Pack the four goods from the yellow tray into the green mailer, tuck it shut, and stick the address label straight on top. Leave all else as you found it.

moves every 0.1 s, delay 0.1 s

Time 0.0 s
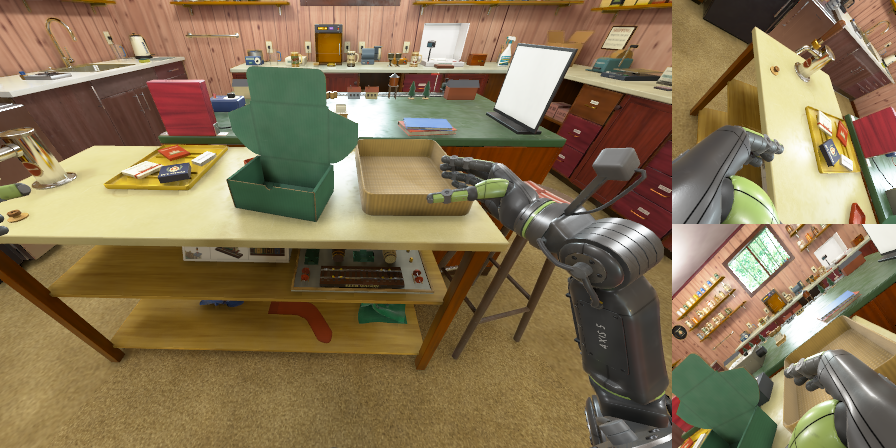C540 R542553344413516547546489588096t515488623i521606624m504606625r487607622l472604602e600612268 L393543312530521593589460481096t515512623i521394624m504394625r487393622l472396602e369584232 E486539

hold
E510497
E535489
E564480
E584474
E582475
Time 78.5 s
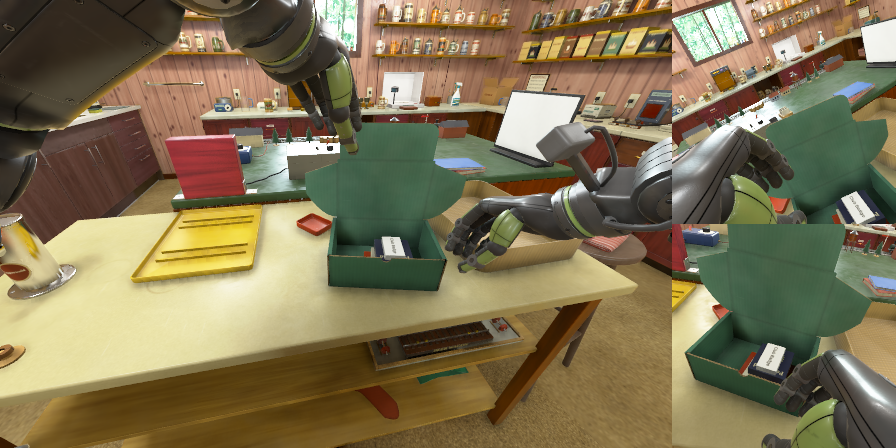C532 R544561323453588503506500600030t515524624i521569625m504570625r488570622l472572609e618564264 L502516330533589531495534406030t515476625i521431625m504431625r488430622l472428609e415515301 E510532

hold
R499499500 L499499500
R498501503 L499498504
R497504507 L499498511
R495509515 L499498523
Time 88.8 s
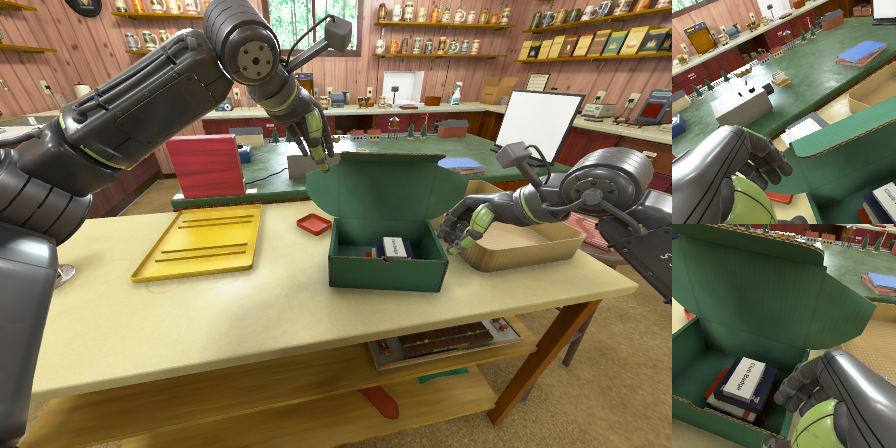C532 R551570344453588503507500600030t515524624i521570625m504569625r488570621l473572609e615568269 L493534362532594511493514401040t515481625i521426625m504426626r488425621l473423610e413530308 E510532

hold
hold
R504496501500500501500 L497500502500499498500t500495500i500504501m500505500r500504500l500503500
R510491503501501502500 L494502507499498496500
R518485507501502504500 L489505514498498493500t500499500i500501500m500501500r500504500l500504500
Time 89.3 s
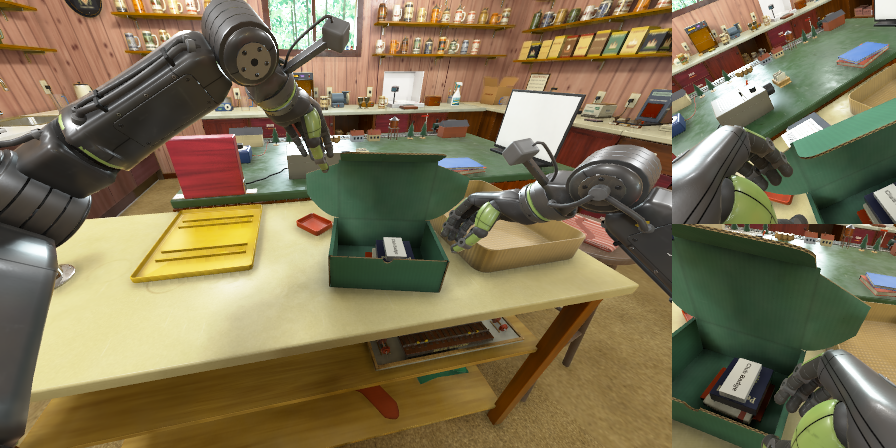C532 R553569345453588503507500600030t515524624i521570625m504569625r488570621l473572609e615568269 L492534363533594511494514401035t515478625i521428626m504429626r488427621l473425610e412531308 E510532

R525481511501503506500 L485507520497497489500t500493499i500504499m500503499
R531477516501504507500 L480510526497496486500t500499500i500502500m500501500e484517498
R534474521501504508500 L478512529497496484500i500501500m500501500
R533474527502504508500 L477513529496495484500
R530475531502505508500 L478515528496495484500
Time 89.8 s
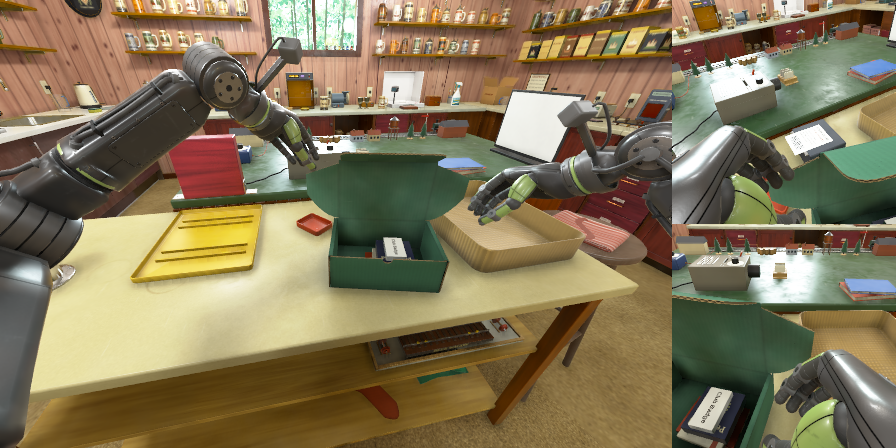C532 R568558354443581508514500599030t515524624i521570625m504569625r488570621l473572609e616565268 L484539376554584508503508400029t515475624i521431625m504431625r488430621l472428610e406539308 E510532

R524478534501505508500 L481515524497495485500
R516481536501505508500 L484515520497496487500
R507486535502504507500 L489511513498497491500
R500490532502504506500 L493507507499498495500
R496493523501503505500 L497502502
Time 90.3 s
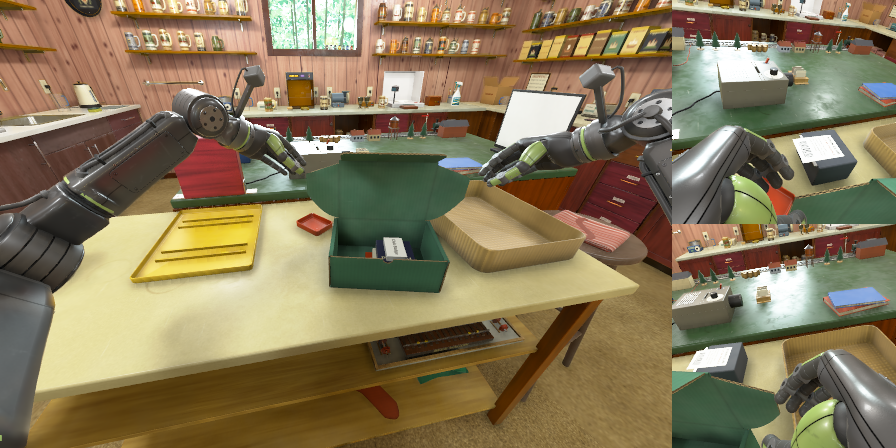C532 R577549371433573514521500598030t515524624i521570625m504569625r488570621l473572609e607558278 L477545386570571508510500401030t515476625i521431625m504431626r488430621l472428610e401549307 E510532

R495496514501503503500 L499500500500500499500
R497498506
R499499502
hold
hold
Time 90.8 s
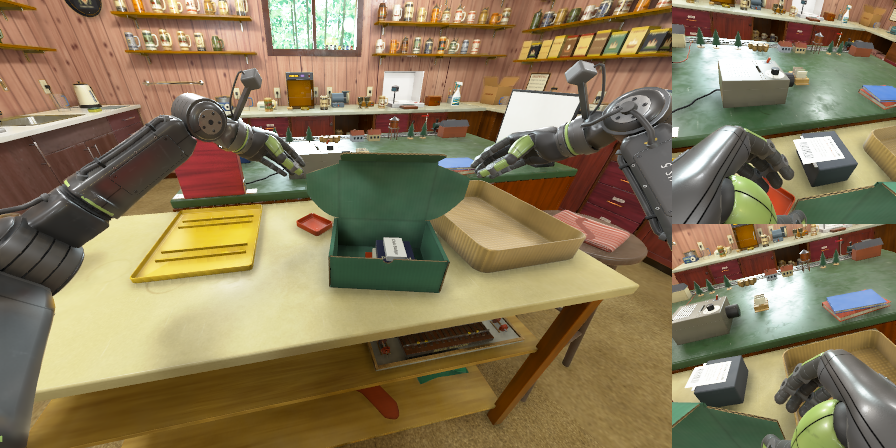C532 R576547379430570517524500597030t515524624i521570625m504569625r488570621l473572609e602555282 L476546387572569508511500401030t515476625i521431625m504431626r488430621l472428610e401550307 E510532

hold
hold
hold
R501499498 L501499499
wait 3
R498500499 L502500498
R496501500 L504501498
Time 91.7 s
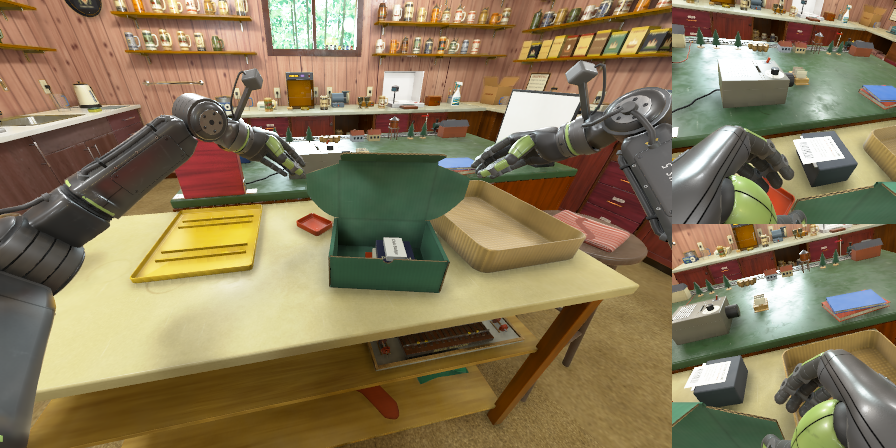C532 R576547379430570518524500597030t515524624i521570625m504569625r488570621l473572609e602555282 L477546387572569508511500401030t515476625i521431625m504431626r488430621l472428610e401550307 E510532

R494504500 L508503498
R491506500 L510505497500501500500
R490508500 L513507496
R488508500 L514508496500501500500
R489507500 L514507497
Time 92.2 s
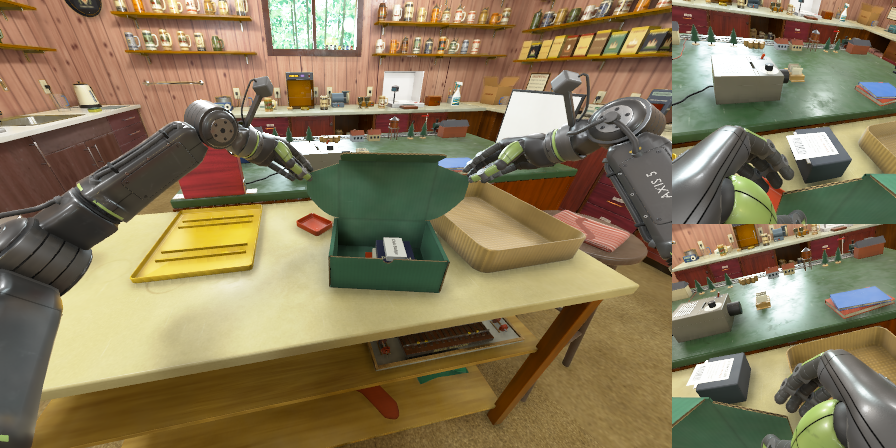C532 R572551380430570518524500597030t515524624i521570625m504569625r488570621l473572609e602557282 L482549386572570507510500401030t515476625i521431625m504431626r488430621l472428610e402551308 E510532

R490506500 L512506497
R493504500 L508504498
R495503500 L505502498500501500500
hold
L501499499
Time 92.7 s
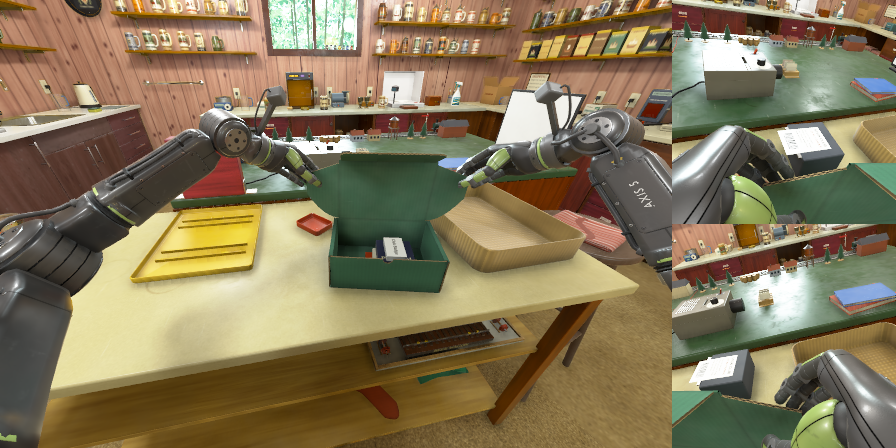C532 R568554380430570518524500597030t515524624i521570625m504569625r488570621l473572609e602560283 L486552386572570506509499400030t515476625i521431625m504431626r488430621l472428610e404552309 E510532

hold
Rt500504500i500496500m500496500r500495500l500495500 Lt500495500i500505500m500505500r500504500l500505499
hold
Rt500504500i500496500m500496500r500495500l500495500 Lt500495500i500505500m500506500r500504500l500505500
Rt500504500i500496500m500496500r500495500l500496500 Lt500495500i500505500m500506500r500504500l500505500
Ri500496500m500496500r500495500l500496500 Lt500496500i500505500m500506500r500504500l500505500
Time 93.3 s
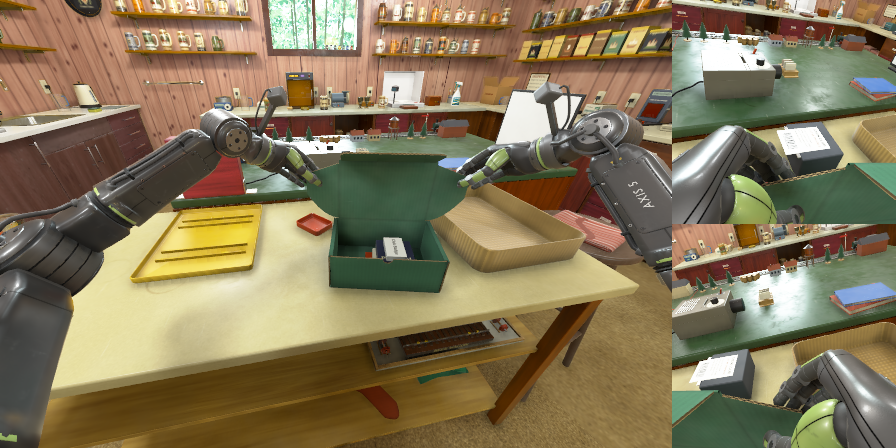C532 R568554380430570518524500597022t515528624i521565625m504565625r488565622l473567609e602560283 L487552386572570506509499400019t515470625i521436625m504437626r488435621l472433609e404552309 E510532

Rt500503500i500495500m500496500r500495500l500496500 Lt500495500i500505500m500506500r500504500l500505500
Rt500504500i500495500m500496500r500495500l499496500 Lt500495500i500505500m500506500r500504500l500505500
Rt500504500i500495500m500496500r500495500l499496500 Lt500495500i500505500m500506500r500504500l500505500
Rt500504500i500495500m500496500r500499500l500496500 L500499498t500495500i500506500m500500499r500504500l500505500
Rt500504500i500495500m500496500r500501500l500496500 Lt500495500i500506500r500504500l500505500
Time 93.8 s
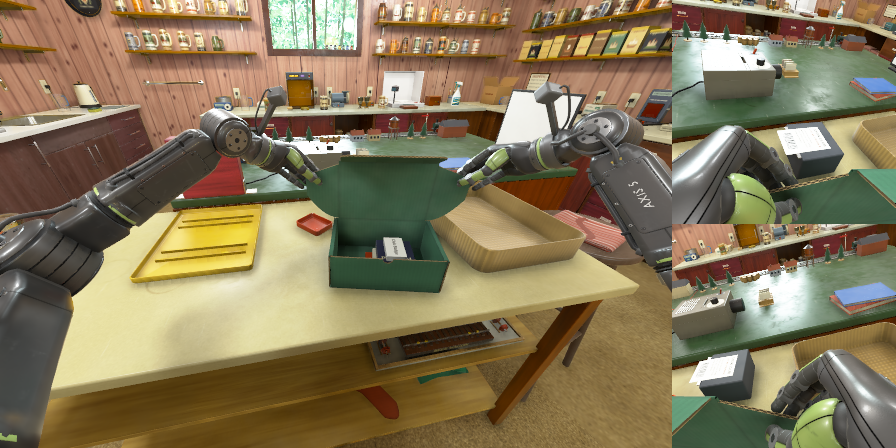C532 R568554380430570518524500597009t515534624i521558625m504558625r488558622l472560609e602560283 L487552386572570506509499400004t515463625i521444626m504445626r488441621l472442609e404552309 E510532

Rt500504500i500495500m500496500l500496500 Lt500495498i499503499m500504499r500509500l500507500
Rt500504500i500495500m500498500l500496500 Lt501485494i499507497m500508498r500502499
Rt500504500m500501500l500496500 Lt503474488i499511494m501510497r500504498
Rt500501500m500499500r500499500l500494500 Lt504471486i499512494m501508496r500504498l501501500
Rt501511496i500493497m500496498r500498499 Lt504471486i499512494m501509496r500503499l501501500
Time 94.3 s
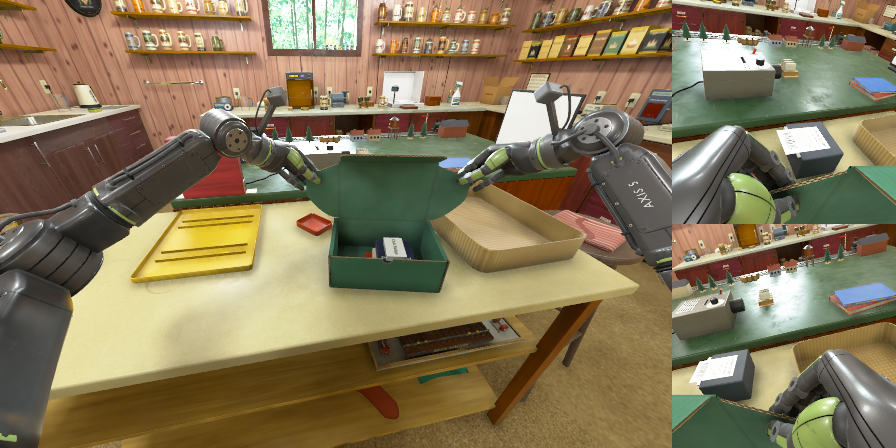C532 R568554380430570518524500597002t515538625i521553626m504556625r488560622l472554609e602560283 L487552386571570506509500400000t515461624i521449625m504447626r487444621l472449609e404552309 E510532

Rt502521491i499487494m501493497r500496499 Lr501503499
Rt503528486i499483492m501492496r500496498 Lt503472487r501504499
Rt503526487r500497499 Li499513494m500510495
Ri501482492m500491496
Ri503482492
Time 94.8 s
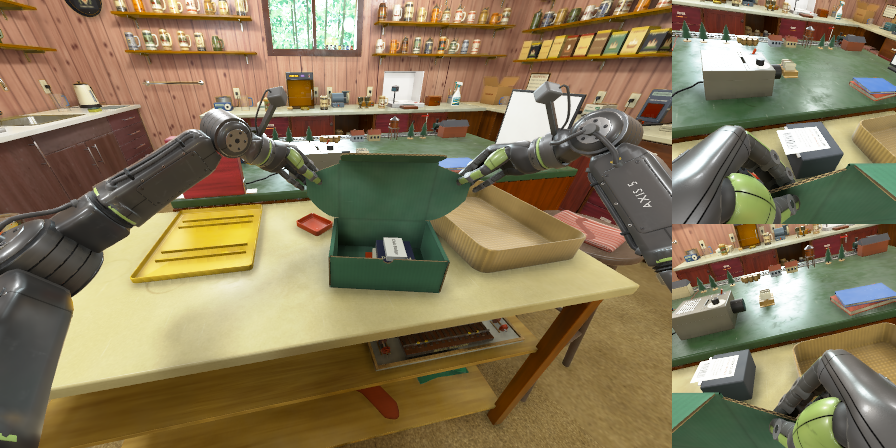C532 R567553380430569518524500597000t514541623i517552625m504554625r487556621l472550609e602560283 L487552386571570506509500400000t515460624i522448625m505447626r488445622l473450609e404552309 E510532

hold
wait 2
R500499498500502500500 L500498498500498500500
R500499497500505500500 L500498497500495500500
R499499495500509500500 L500498495501491499500e496494497
R499499494499512500500 L501498494501487499500
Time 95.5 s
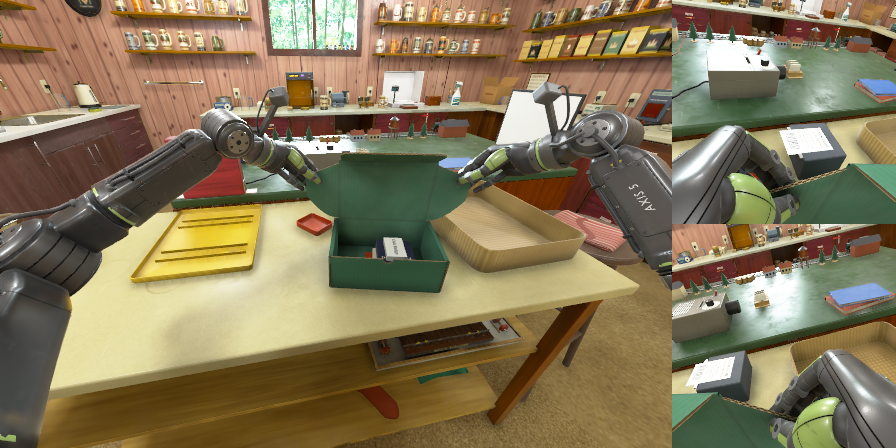C532 R567554380431570521529499596000t515541623i520552626m503554625r487556621l472550609e603561282 L487552385571570510514500401000t515460624i522448625m505447626r488445622l473450609e404552309 E510532

R499499493499515500500 L501498492500484500500
R498500492500518500500 L502498491499482500500t503473487i498512495r501505498
R497500491500519500500 L503498490500481500500
R497500491499519500500e502503497 L503498490500481500500
R496500491499519500500 L504499490500480499500
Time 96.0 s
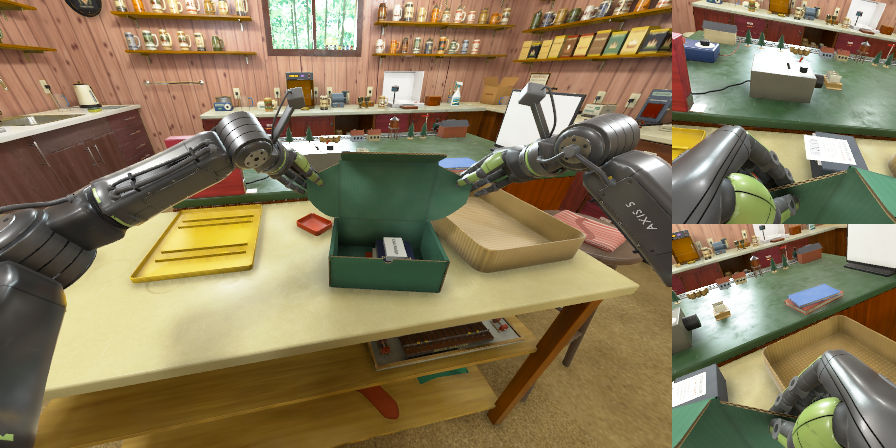C532 R566554377441570541556499583000t515540623i520552625m503554625r487558621l472550609e608562278 L487552382564570532543501410000t515460624i520448625m505447626r488444622l473450609e404548309 E510532

R494500490499520500500 L504499490499480499500
R494500490499520501500 L505499489499481500500
R493501490499519501500 L507499489500481500500
R492501490499519500500 L508499489500480499500e526489508
R490501491499519500500t504526488i499484493r501495498 L508499489499481499500
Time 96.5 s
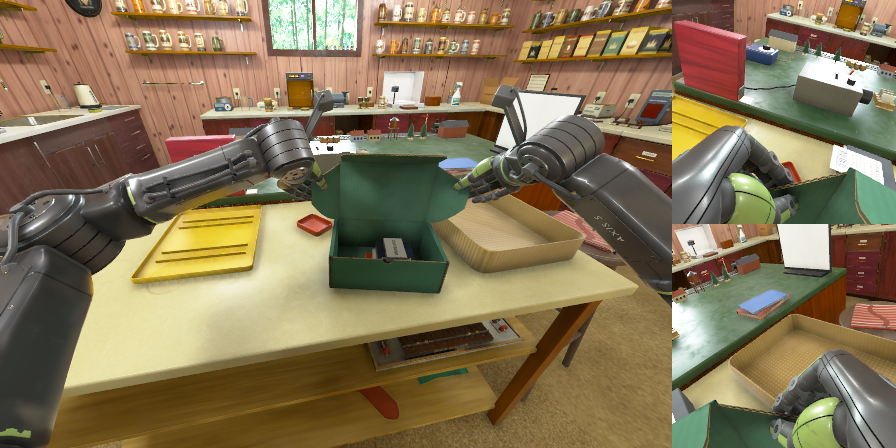C532 R564554373458569559581500558000t515540623i520551625m503555625r487558622l472550609e606562279 L489553378550569552572501431000t515460624i520448625m505446626r488444622l473450609e413544312 E510532

R488501491499516500500 L510499490499484500500
R486500491499512500500e486490511 L512499489500488500500m500511494r500506497
R483500492499508500500e491487507 L516499489500492500500
R479501492499504500500e491485506 L518499489
R479502492e495486503 L519500489i500514494r500501499
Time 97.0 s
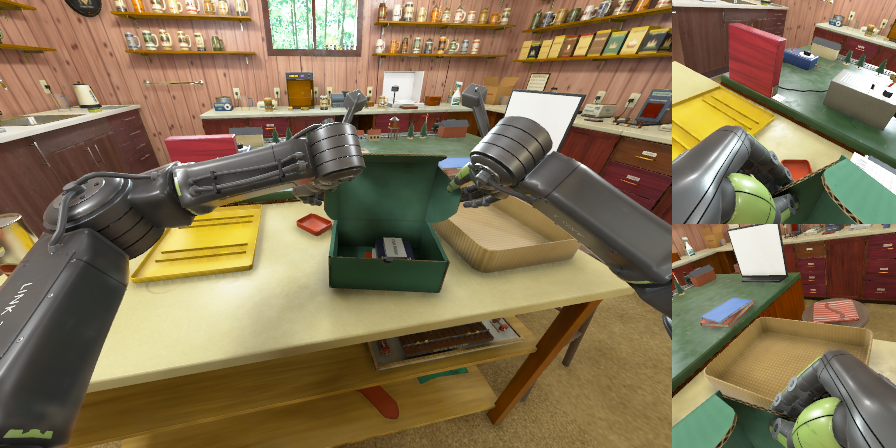C532 R558554369473569567593499537000t516541623i522553626m503554625r488555620l472550609e600558284 L495553373536569563587501450000t515459624i520447625m503448625r488448620l473450609e427540316 E510532

R480504491i498481491m501493497e497488501 L517504488
R484506490e500489499 L514505487t502475488i500517492m501507496r500499501
R488511487t501525488m501497498e505497496 L510511485t501475488i500515493r500499501
R493515485499496500500 L508513483499505499500
R496519485499494500500 L506517483499507499500
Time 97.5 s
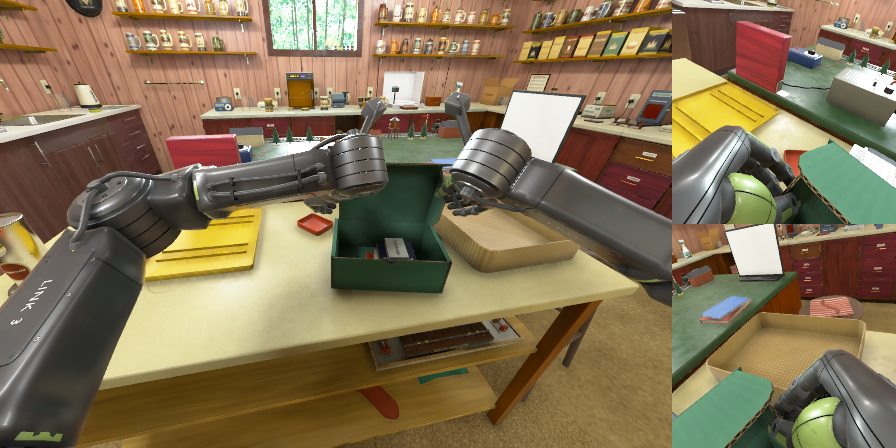C532 R552556365475569568593499536000t517540624i518555626m504551624r488554620l472550609e600551284 L499555368534569564588501452000t518459624i522444626m503449624r488448620l473450609e433540317 E510532

R497522485500492500500 L505519483500510499500t498476489i497517494r500501500
R498524487501490500500 L504521485501512500500
R499526490503487499500 L503524488504514500500e479511497
R500527492505486499500t500526488m500498499 L502526490506515501500e476513496
R499527494506486498500 L502526491506515501500t498476489i498520492r500501500
